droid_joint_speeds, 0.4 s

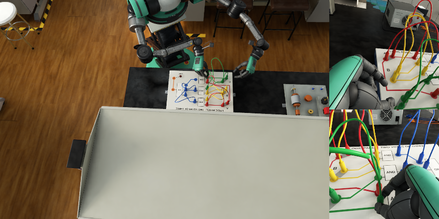R joints 87 18 -83 101 24 -99 139, 593 22 69, 47 33 -82, 61 -79 3, 0, tips 16 36 124, 16 56 126, 6 45 63, -10 43 56, -22 41 51. L joints 84 37 -57 53 115 -65 -2, 687 166 114, -25 -70 -67, -94 34 0, 12, tips 16 -28 124, 15 -66 126, 6 -43 74, -10 -40 66, -21 -39 60. Torso joints 165. Base. Camera 1245 -459 1396, -39 10 -92, 42 90 -8

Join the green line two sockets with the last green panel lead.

[-0.03, 0.00, -0.02, 0.00, -0.03, 0.02, 0.02, 1.00, 0.000, 0.000, 0.000, 0.000, 0.000, 0.000, 0.000, 0.000, 0.000, 0.000, 0.000, 0.000, 0.000, 0.000, 0.000, 0.01, -0.01, 0.00, -0.01, 0.00, 0.00, 0.00, 0.87, 0.000, 0.000, 0.000, 0.000, 0.000, 0.000, 0.000, 0.000, 0.000, 0.000, 0.000, 0.000, 0.000, 0.000, 0.000, -0.001, 0.000, 0.000, 0.000]
